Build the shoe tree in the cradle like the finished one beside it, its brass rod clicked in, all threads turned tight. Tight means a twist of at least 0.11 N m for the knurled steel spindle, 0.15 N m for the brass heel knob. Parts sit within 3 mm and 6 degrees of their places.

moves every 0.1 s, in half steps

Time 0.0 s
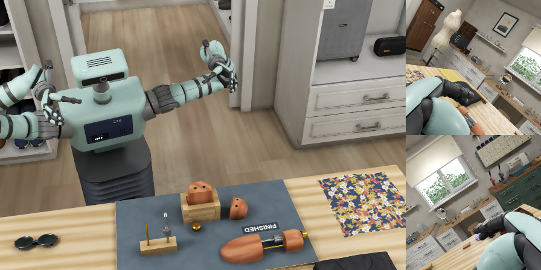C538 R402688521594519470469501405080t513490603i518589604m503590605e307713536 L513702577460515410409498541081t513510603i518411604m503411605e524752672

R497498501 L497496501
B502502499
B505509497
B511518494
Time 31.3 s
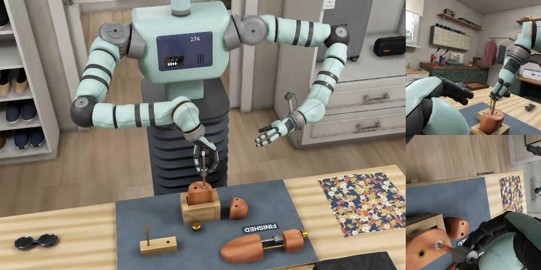C538 R501734506489585448587534537016t513525604i520555605m505552605e414688520 L546727538413548505521528594081t513510603i518411604m503411605e617677613

R502498500501602496500
R502498498499602496500
R502498498499604496500
R501498496499604496500
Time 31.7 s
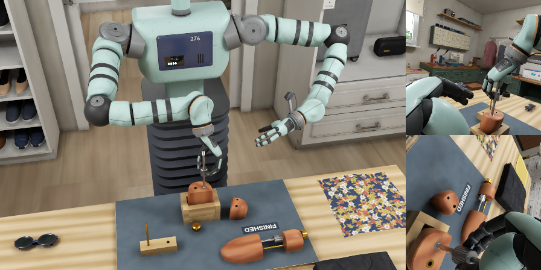C538 R501734506459586471588530464016t512525604i520555605m505552605e425686519 L546727538413548505521528594081t513510603i518411604m503411605e617677613

R501498496498602498500
R499498496500602498500t502521492
R497498495501604496500
R495498495499602496500
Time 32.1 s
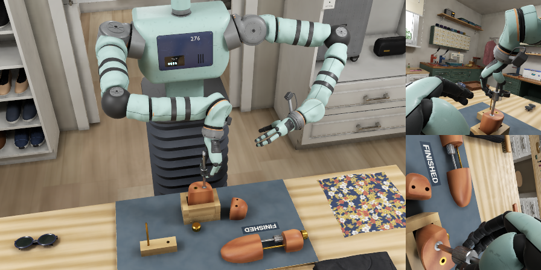C538 R501734506454588513528528408016t512525604i520555605m505552604e438679518 L546727538413548505521528594081t513510603i518411604m503411605e617677613

R493498495499602496500
R492498497501604496500
R492498497501602496500
R492498497501598496500t502522491i498486495e529476507
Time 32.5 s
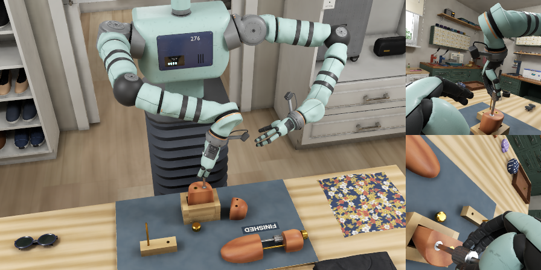C538 R501734505479589541455528415016t512525604i520555605m505552604e448669520 L546727538413548505521528594081t513510603i518411604m503411605e617677613

R492496499501584496500e513488504
R494498501501564496500e510492502
R496498501500536498500
Rt502524490m500492497
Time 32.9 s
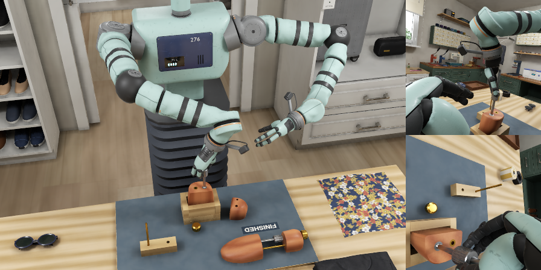C538 R501734505498589545426529440016t512525604i520555605m505552604e450666520 L546727538413548505521528594081t513510603i518411604m503411605e617677613

Rt502525490i498485495
Rt501518494i499489497m500495499
Rt501520493i498488496m500494498
Rt502522492i498487496m500493498
Rt501512496i499493498m500496498
Rt501500500i501500500m500500499
Rt500499500i500501500m500501500
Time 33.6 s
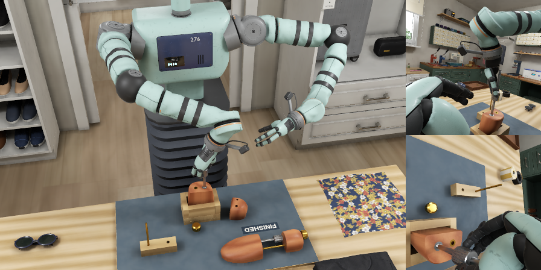C538 R501734505498589545426529439018t512523604i521555605m505553604e450666520 L546727538413548505521528594081t513510603i518411604m503411605e617677613

Rt500499500i500502500m500502500
Rt500499500i499502500m500503501
Rt500498500i500503500m500503500
Rt500493500i500507500m500507500
Rt500494500i500505500
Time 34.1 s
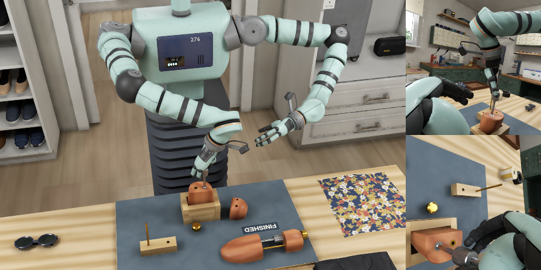C538 R501734505498589546426530439025t512520604i520560605m505557605e450667520 L546727538413548505521528594081t513510603i518411604m503411605e617677613

Rt500496500i500503500
hold
R497496504500486500500m500501500
R499496504500462502500
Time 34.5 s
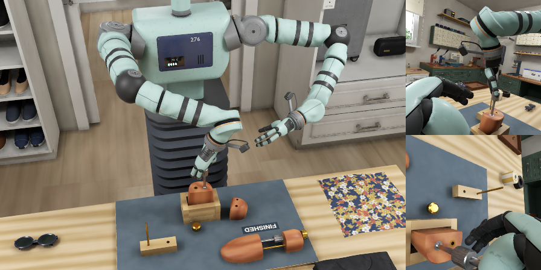C538 R501734505494589545432529433033t512516604i520563605m505562605e450667520 L546727538413548505521528594081t513510603i518411604m503411605e617677613

R501498504500436502500
R503498505500414502500
R503498505499402504500e474536495
R501498506499398504500
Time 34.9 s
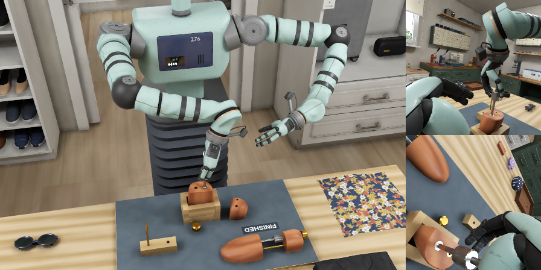C538 R501734505465588531488528405033t512516604i520563605m505562605e447671519 L546727538413548505521528594081t513510603i518411604m503411605e617677613

R501498508499398504500
R498498510499400504500e454554498
R498498510499400504500
R497498508499398504500
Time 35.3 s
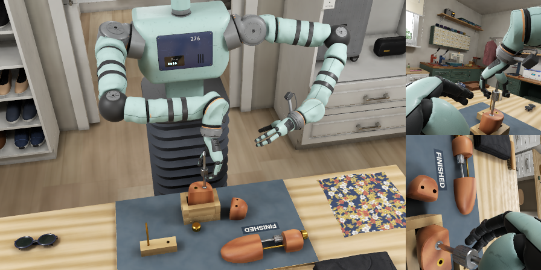C538 R501734506452587500550528418033t512516604i520563605m505562605e436682518 L546727538413548505521528594081t513510603i518411604m503411605e617677613

R495498507499398506500
R493498507499400506500
R493498507499400504500
R491498506499398504500
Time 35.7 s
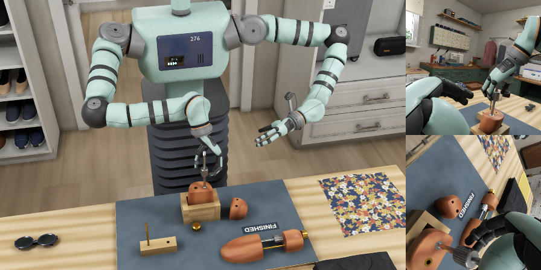C538 R501734506466586461594531486033t512516604i520563605m505562605e422689519 L546727538413548505521528594081t513510603i518411604m503411605e617677613

R491498504499398506500
R491498503499398506500
R489500502501398504500e468506506
R490498500501398504500e481506505
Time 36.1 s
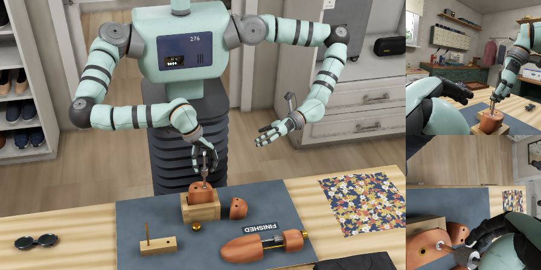C538 R500734506501585447575534556033t512516604i520563605m505562605e412690521 L546727538413548505521528594081t513510603i518411604m503411605e617677613

R492498499499398504500e496502501
R492498499499398506500e513500498
R492496497499398506500
R494496497499398504500
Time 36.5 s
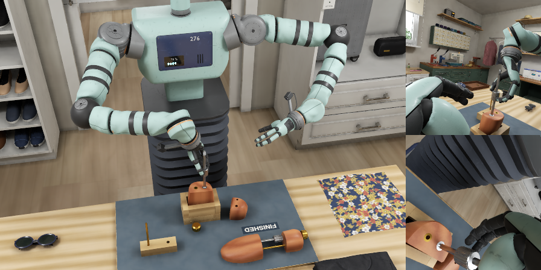C538 R500734505535585462512536592033t512516604i520563605m505562605e414690520 L546727538413548505521528594081t513510603i518411604m503411605e617677613

R496498497499398504500
R497498495499398504500
R497496495499408504500
R496496497497424504500
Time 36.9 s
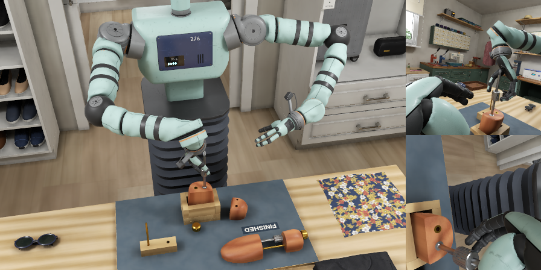C538 R500734505550587495447535577033t512516604i520563605m505562605e425687519 L546727538413548505521528594081t513510603i518411604m503411605e617677613

R496496499498450502500
R498496502500480502500
hold
R496498501
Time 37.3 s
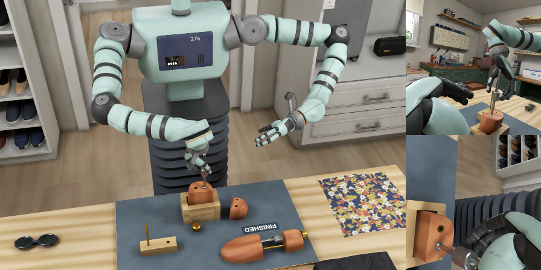C538 R500734505549587502435535567033t512516604i520563605m505562605e430685518 L546727538413548505521528594081t513510603i518411604m503411605e617677613

hold
R498498502t501506500i500494500m500495500
Rt501511500i500489500m500490500
R498498502t501510498i499495499m500496499
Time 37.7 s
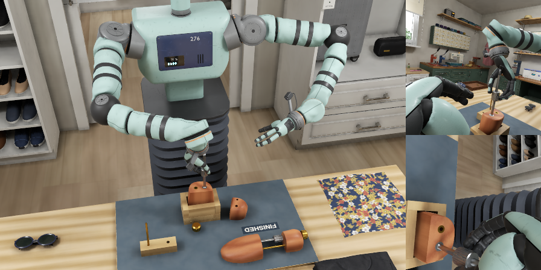C538 R500734505549587502435535567021t513522604i520556606m505556605e430685518 L546727538413548505521528594081t513510603i518411604m503411605e617677613

Rt500500501i500498500m500499500
R498498502t500501500i500497500m500499500
Rt501517495i499489497m500491497
Rt504532485i497482493m499484493
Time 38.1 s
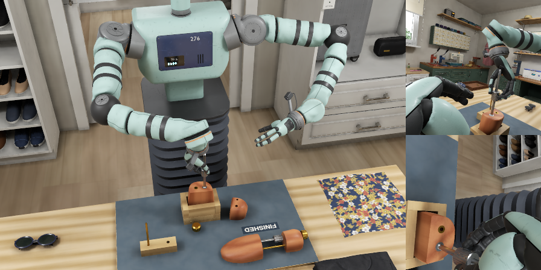C538 R500735505549587502435535567017t513524604i520554605m505554604e430685519 L546727538413548505521528594081t513510603i518411604m503411605e617677613

Rt505537480i497479491m499482491
R498496502500514498500t504535481i497481492
R497496506500538498500
R497498508498566498500t502533483i495482493m501484493
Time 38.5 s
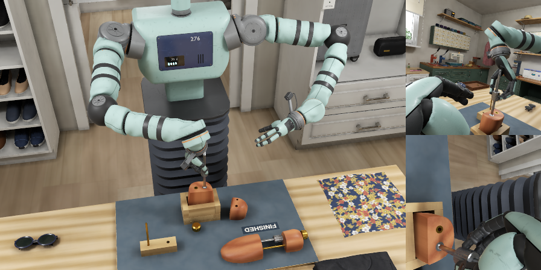C538 R500735505548587492450535579014t515526604i520554605m503553604e427686519 L546727538413548505521528594081t513510603i518411604m503411605e617677613

R499498508499588496500t501529486i497483494m502486494
R499498508499600494500t500526488i498484494m502487494
R499498506499604494500t499523490i498486495m501489495
R501500504499602496500t498520492i497488496m500491496
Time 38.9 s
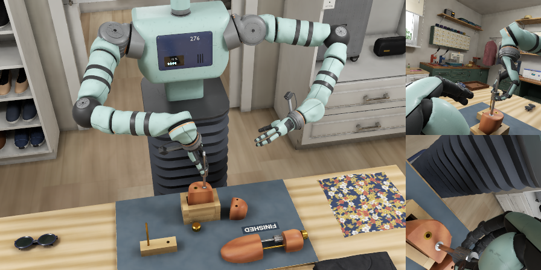C538 R500734506532586459520536591015t515525604i521553605m504553604e416689520 L546727538413548505521528594081t513510603i518411604m503411605e617677613

R503500505499602496500t498517494i497490497m500492497
R504500503499604496500t498516494m501493497e486500501
R504498503499604496500i498491497
R504498503499602496500t499518494
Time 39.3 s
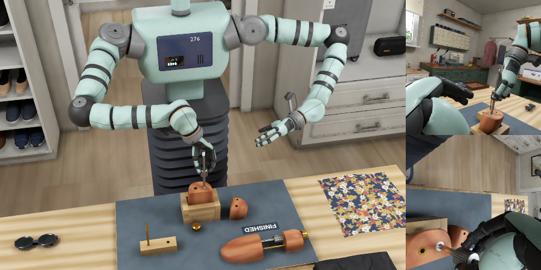C538 R500735506495585448580535549016t513524604i521553605m505553604e412688520 L546727538413548505521528594081t513510603i518411604m503411605e617677613

R504498499499602496500t500521493i498490497m500491497e531498496
R504498499499604496500t500524491i497489497m500490496
R504498499501604496500i497489496
R502498498501604496500t500523491m500489495
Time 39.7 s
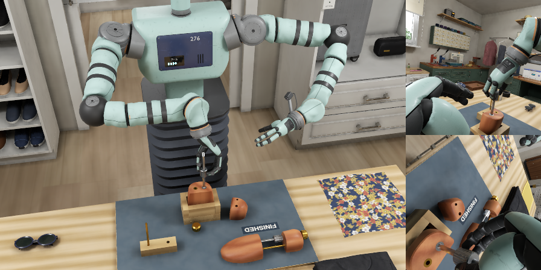C538 R501735506462586466592532477016t513525604i520553605m505553604e421687519 L546727538413548505521528594081t513510603i518411604m503411605e617677613

R501498496499606496500t500522491i498489496
R501498496499606496500
R499498496501604496500
R497498495501604496500
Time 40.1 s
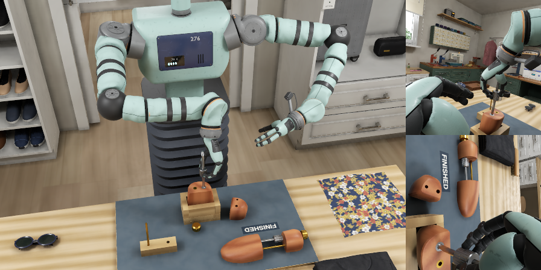C538 R501735505451587503548529417016t512524604i521552605m504553604e435681518 L546727538413548505521528594081t513510603i518411604m503411605e617677613

R495498495499604496500
R495498495499604496500t501524491
R495498495501604496500
R492498497501602496500
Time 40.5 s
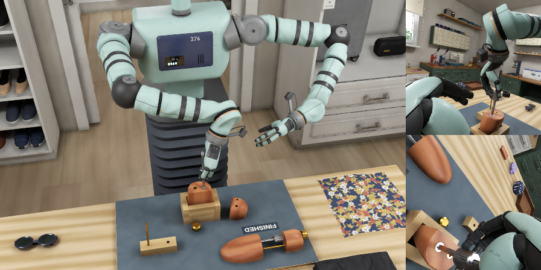C538 R501735505466588533483529406015t512524604i521552605m504553604e447671519 L546727538413548505521528594081t513510603i518411604m503411605e617677613

R492496501501602496500e529478507
R492496501501594496500
R491498503499576496500
R493496503499550496500
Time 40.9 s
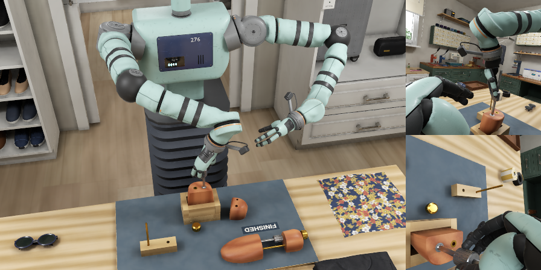C538 R501735505500589545424530442015t512525604i521552605m504553604e450666520 L546727538413548505521528594081t513510603i518411604m503411605e617677613

R497496504500522498500
hold
Rt501522492
hold
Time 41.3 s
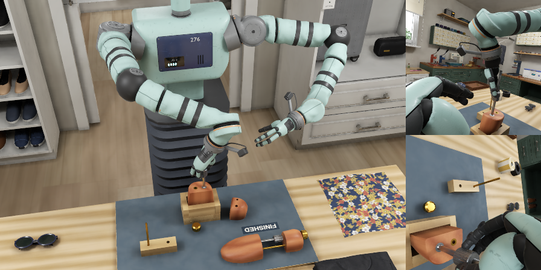C538 R501735505502589545421530446015t512525604i521553605m504554604e451665520 L546727538413548505521528594081t513510603i518411604m503411605e617677613

hold
hold
R497498504
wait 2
Rt500511497i499495499m500495498
Rt499500500i500499500m500499500
Rt500499500i500501500m500501500
Rt500499500i500502500m500502500
Rt500498500i500502500m500503500
Rt500498500i500503500m500503500
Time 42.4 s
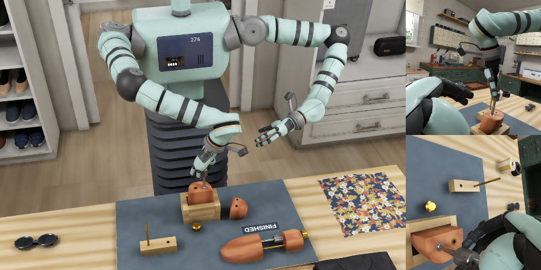C538 R501735505502589546421530446020t512522605i521555605m504556604e451665520 L546727538413548505521528594081t513510603i518411604m503411605e617677613

Rt500493500i500508500m500507500
Rt500494500i499508500
Rt500496500m501504501
Ri499501500
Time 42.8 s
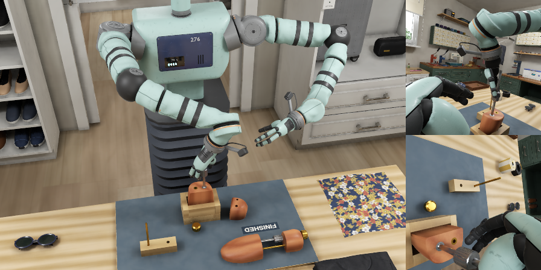C538 R501735505503589546421530446033t512516605i521563605m505562605e451665520 L546727538413548505521528594081t513510603i518411604m503411605e617677613

R498496502500486500500
R500496502500458502500
R501498504500430502500e494520499
R503498507502408502500
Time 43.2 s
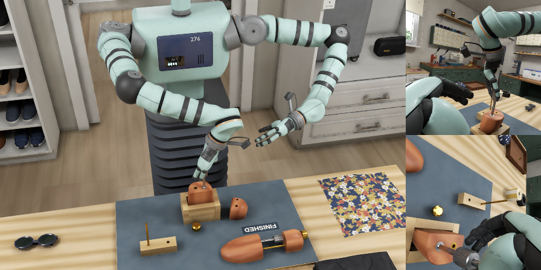C538 R501735505488589544441529425033t512516605i520562605m505562605e450667520 L546727538413548505521528594081t513510603i518411604m503411605e617677613

R503498507501394504500
R503500509499390504500e469542492
R501498508499390504500e457548492
R499498508499392504500e450552495
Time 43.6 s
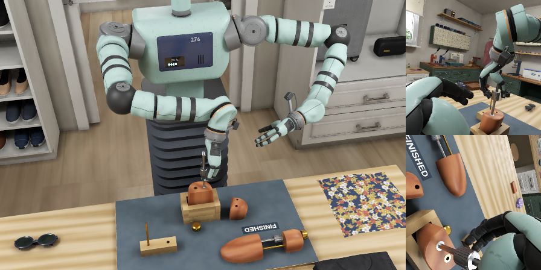C538 R501735506454587515526529408033t512516605i520562605m505562605e442676518 L546727538413548505521528594081t513510603i518411604m503411605e617677613

R499496508499392504500e443554500
R496498509501392504500e439548501
R494498509501390504500
R492500509499390504500
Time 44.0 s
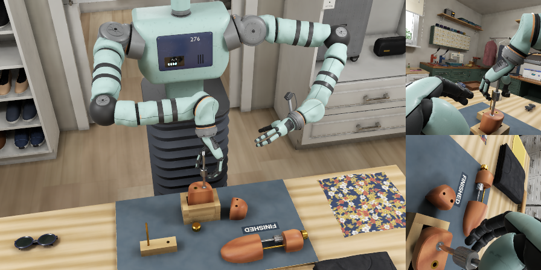C538 R501735506456586475585531457033t512516605i520562605m505562605e429686518 L546727538413548505521528594081t513510603i518411604m503411605e617677613

R491498506499390504500
R491498504499390506500
R489498502499390506500
R489498502501390504500
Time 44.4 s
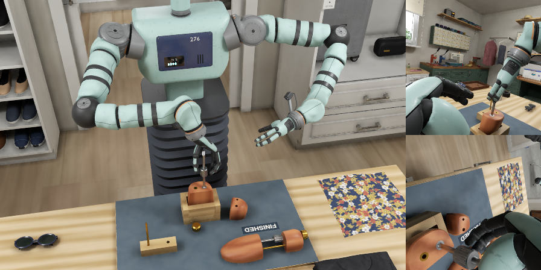C538 R500735506487585448587534535033t512516605i520562605m505562605e415689520 L546727538413548505521528594081t513510603i518411604m503411605e617677613

R490498500501392504500e475504506
R490498498499392504500e491508504
R492498499499388504500e510502500
R492498497499388506500e527498495
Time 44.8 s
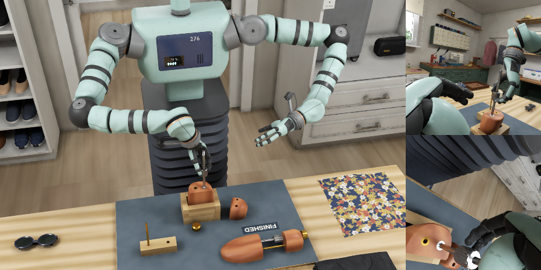C538 R500735506523585453540536584033t512516605i520562605m505562605e413690521 L546727538413548505521528594081t513510603i518411604m503411605e617677613

R493496495499390504500
R494498497501390504500
R496496497499400504500
R498496498499418504500
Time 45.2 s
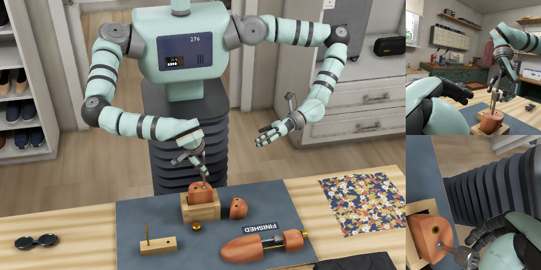C538 R500735505549586488458536584033t512516605i520562605m505562605e423687519 L546727538413548505521528594081t513510603i518411604m503411605e617677613

R498496498500446502500
R496498499498476502500
hold
R495496503
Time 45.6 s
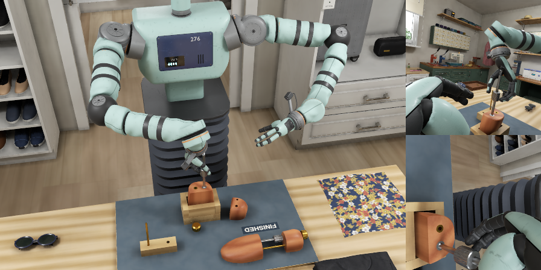C538 R500735505549587496443535574033t512516605i520562605m505562605e427686519 L546727538413548505521528594081t513510603i518411604m503411605e617677613

hold
Rt501506500i500495500m500495500
R498496502i500490500
R495496503500500498500m500494500
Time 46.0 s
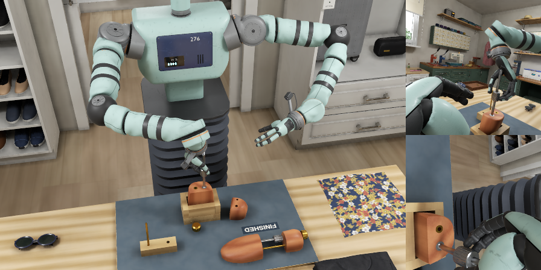C538 R500735505549587496444536575024t513521605i520556605m505558606e427686518 L546727538413548505521528594081t513510603i518411604m503411605e617677613

Rt500505500i500495500m500494500
Rt500499500i499502500m500494500
Rt501515496i498493498m500494497
Rt503529488i497485495m499489494
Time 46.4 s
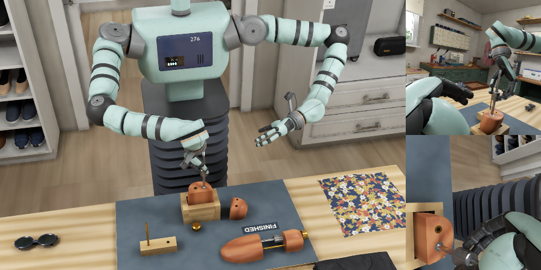C538 R500735506550587496444536575019t513522605i520555605m505553605e426686519 L546727538413548505521528594081t513510603i518411604m503411605e617677613

Rt503530487i498484494m499489493
R500496502500516500500t502526490i498485495m499489495
R499496506500542498500t502524490m500489495
R497498508499570496500t502523491
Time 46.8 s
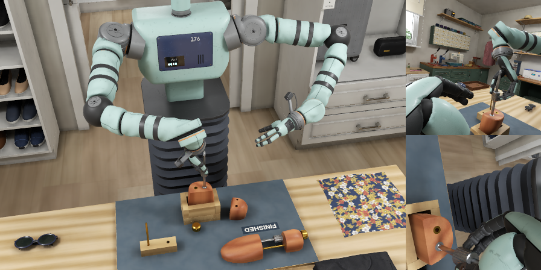C538 R500735506548586485462536585016t513525604i519554605m504553604e424687519 L546727538413548505521528594081t513510603i518411604m503411605e617677613

R497498508499592496500t502523491i499486496m500490496
R499498508499604494500i499487496
R501498508499610494500t502524490i498486495
R503498507501610494500t502525490
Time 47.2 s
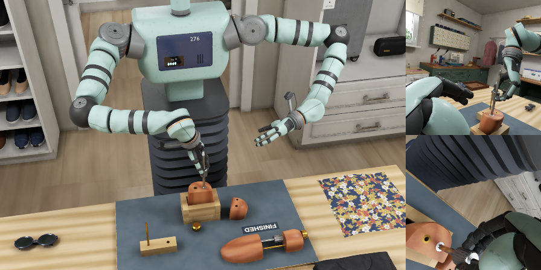C538 R500735506529585456527537589016t513524604i520554605m504553604e413689520 L546727538413548505521528594081t513510603i518411604m503411605e617677613

R506498503501608492500e485502503
R506498503499608494500t502523491i498487496
R504498503499608494500
R504498501499610494500t502522492i498488496m501491497e531500496
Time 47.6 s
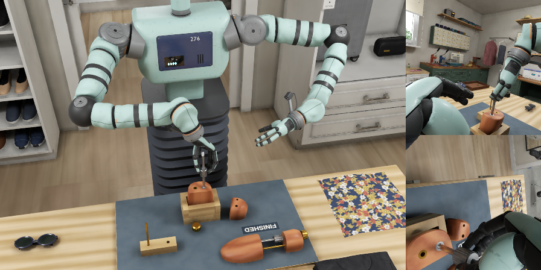C538 R500735506486585449589533531016t513524604i520554605m504553605e413688520 L546727538413548505521528594081t513510603i518411604m503411605e617677613

R504498499501610494500
R503498496501610494500t502520493m500492497
R503498496501610496500
R501498496501610496500t501519493i499489497m500493497
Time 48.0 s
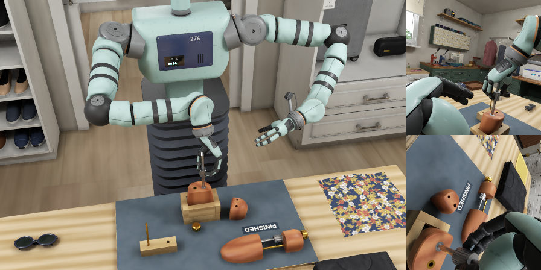C538 R501735506456586476583530453016t513524604i520554605m505553605e425686519 L546727538413548505521528594081t513510603i518411604m503411605e617677613

R499498496499610496500
R499498496499608496500
R497498495501608496500
R494498497501610494500
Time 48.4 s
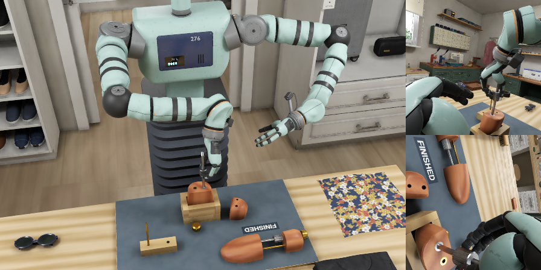C538 R501735505455588516521528406016t512524604i521553605m505553605e439678518 L546727538413548505521528594081t513510603i518411604m503411605e617677613

R492498497501610494500
R492498499501608496500
R490498500501610496500e535468508
R491498503501598494500e519480506
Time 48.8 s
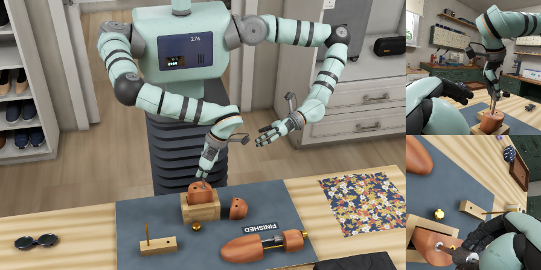C538 R501735505480589541453528416016t512524604i521554605m505553605e449669520 L546727538413548505521528594081t513510603i518411604m503411605e617677613

R491498503501580496500e511484504
R493496503500554498500e506492503
R495496503500522498500t503519493i497489496
hold
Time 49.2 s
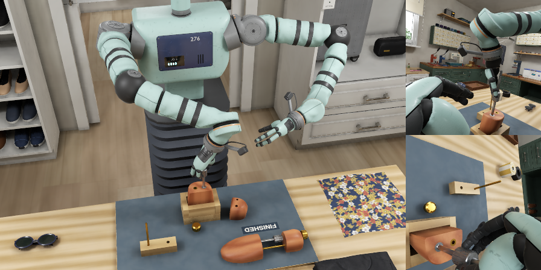C538 R500735505500589545424529442017t512524604i521554605m506553605e450666520 L546727538413548505521528594081t513510603i518411604m503411605e617677613

hold
R499498504500500500500t501510498i499494499m500496499
Rt499500500i501500500m501500500
Rt499499500i501501500m500501500
Rt500499500i500501500m500502500
